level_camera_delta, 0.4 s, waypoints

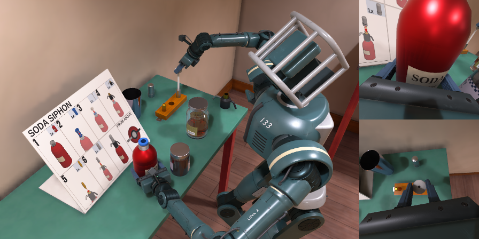R -4 887 1361, -53 82 23, 40 -1 92, 32. L -137 1035 883, -48 17 86, 87 0 49, 93. Base. Camera 1914, 0 66 75, 100 0 0

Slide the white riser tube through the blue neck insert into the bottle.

R497384483500492500492 L500500500500500500483 B500500500
